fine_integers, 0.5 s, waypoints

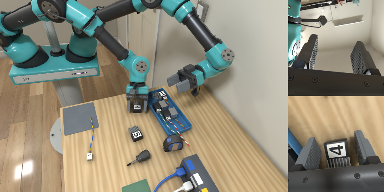R 541 383 29, 48 -12 -87, -24 -97 0, 62. L 584 524 180, 22 -95 -21, 93 15 33, 61. Camera 1074 248 652, -68 21 -70, 25 97 5
54066,38301,2878,29577,-3534,7886,6223,58400,52351,18042,13696,12232,-7148,6119

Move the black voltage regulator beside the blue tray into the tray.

54123,38306,2623,29620,-3409,7900,2355,58402,52354,18043,13698,12231,-7148,6119
